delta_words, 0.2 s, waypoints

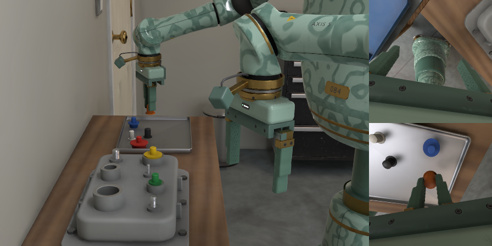R -96 455 1481, 1 100 1, -41 -1 91, 20. L 113 334 754, 0 100 0, -49 0 87, 110. Base. Camera 525, 0 33 95, 100 -1 0

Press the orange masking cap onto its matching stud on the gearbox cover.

R left 8 up 23 near 48 tipaway 0 close 20 L right 0 B500500500
